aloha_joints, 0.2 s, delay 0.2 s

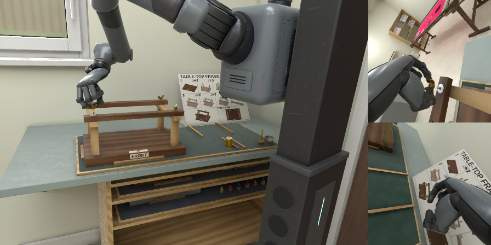R joints 1 50 3 117 63 -74 -15, 518 -342 160, 0 0 -100, 83 56 0, 7, tips 17 30 108, 25 63 109, 6 44 75, -13 40 66. L joints 113 72 -135 108 110 -98 156, 429 405 212, -33 -5 -94, 53 -84 -14, 2, tips 17 -31 108, 25 -56 109, 6 -44 66, -13 -42 59. Torso joints 710. Base. Camera -419 670 432, 76 -58 -29, -60 -80 4
[1.972, 1.250, -2.357, 1.882, 1.923, -1.708, 2.717, 0.03, 0.017, -0.031, 0.108, 0.025, -0.056, 0.109, 0.006, -0.044, 0.066, -0.013, -0.042, 0.059, 0.010, 0.871, 0.048, 2.034, 1.103, -1.284, -0.253, 0.07, 0.017, 0.030, 0.108, 0.025, 0.063, 0.109, 0.006, 0.044, 0.075, -0.013, 0.040, 0.066, 0.710, 0.000, 0.000, 0.000]

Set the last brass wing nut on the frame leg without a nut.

[1.945, 1.233, -2.353, 1.868, 1.918, -1.694, 2.702, 0.00, 0.018, -0.034, 0.107, 0.025, -0.053, 0.107, 0.006, -0.044, 0.068, -0.013, -0.041, 0.060, 0.012, 0.871, 0.047, 2.033, 1.102, -1.285, -0.253, 0.07, 0.017, 0.030, 0.108, 0.025, 0.063, 0.109, 0.006, 0.044, 0.074, -0.013, 0.040, 0.067, 0.710, 0.000, 0.000, 0.000]
